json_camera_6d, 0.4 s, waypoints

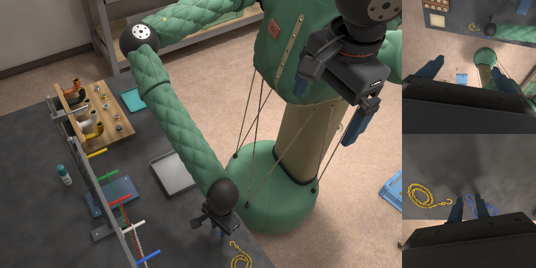R 56 294 1076, 0 63 77, -70 -56 45, 28. L 195 -36 554, 0 63 78, -46 -69 56, 110. Camera 1827, 1 -63 -77
{"right": {"position": [0.056, 0.294, 1.076], "rotation": [-0.716, 0.539, -0.443, -0.698, -0.555, 0.453], "gripper": 0.028}, "left": {"position": [0.195, -0.036, 0.554], "rotation": [-0.889, 0.352, -0.292, -0.457, -0.691, 0.561], "gripper": 0.110}}

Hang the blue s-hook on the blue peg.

{"right": {"position": [0.057, 0.305, 1.090], "rotation": [-0.716, 0.536, -0.447, -0.698, -0.559, 0.448], "gripper": 0.028}, "left": {"position": [0.195, -0.036, 0.554], "rotation": [-0.889, 0.351, -0.292, -0.457, -0.690, 0.561], "gripper": 0.110}}
